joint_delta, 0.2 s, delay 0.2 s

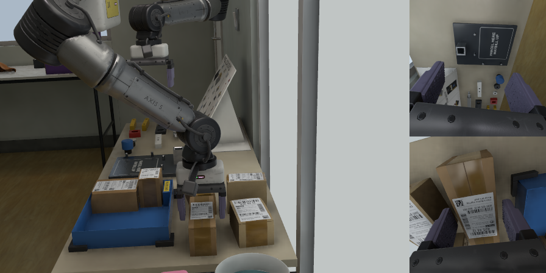R joints 10 75 -52 94 67 -51 -69, 318 -531 63, 0 0 -100, -100 2 0, 71. L joints 75 -11 -104 117 71 -85 32, 198 -139 268, 0 -3 -100, -99 15 0, 94. Torso joints 511. Base. Camera 319 -1421 496, 1 96 -29, 100 -3 -5

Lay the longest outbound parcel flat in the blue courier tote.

R499486497485493505497481
